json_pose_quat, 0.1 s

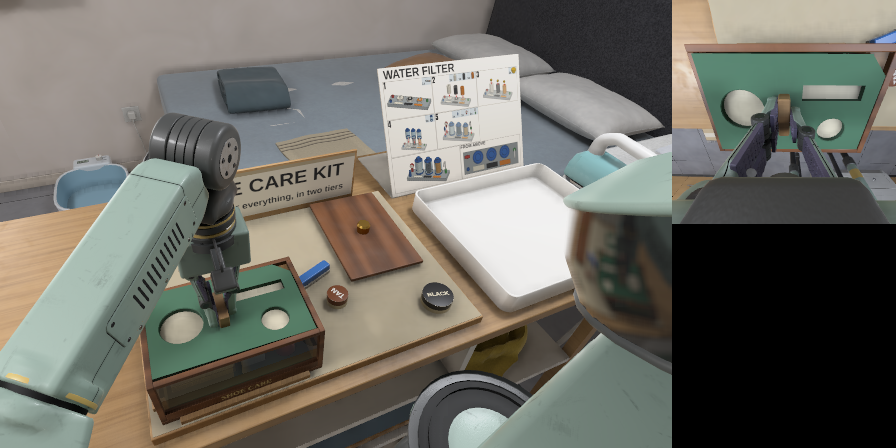R 576 86 982, 1 2 -100, -22 -98 -2, 13. Base. Camera 201 199 1458, 59 -48 -65, -59 -81 6
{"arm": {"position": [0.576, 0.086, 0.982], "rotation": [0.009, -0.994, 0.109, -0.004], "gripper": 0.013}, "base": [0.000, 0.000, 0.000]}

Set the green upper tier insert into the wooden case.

{"arm": {"position": [0.576, 0.086, 0.977], "rotation": [0.005, -0.994, 0.109, 0.002], "gripper": 0.007}}
